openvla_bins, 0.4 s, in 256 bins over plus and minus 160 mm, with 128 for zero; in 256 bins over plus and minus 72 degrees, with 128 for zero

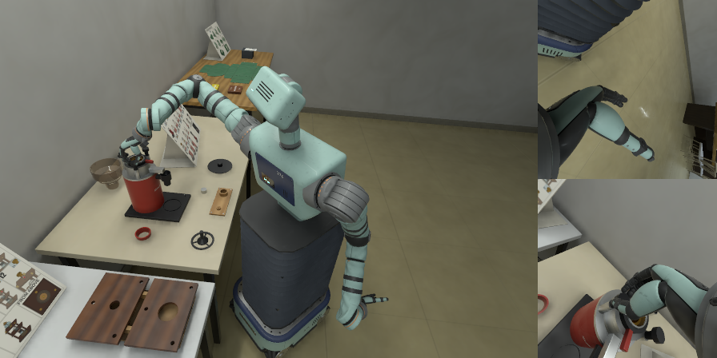R -506 -65 1065, -6 79 61, -99 -10 4, 19, tips 20 28 103, 17 59 105, 3 61 105. L 441 475 1136, 97 -15 17, 12 -28 -95, 81, tips 13 10 103, 18 -89 104, 3 -90 105. Base. Camera 1633, 5 -78 -62

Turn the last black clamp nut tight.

127 129 129 128 128 128 123 128 129 128 128 128 128 128 127 128 127 128 128 128 128 128 255 128 128 128 128 128 128 128 128 128 128 128 128
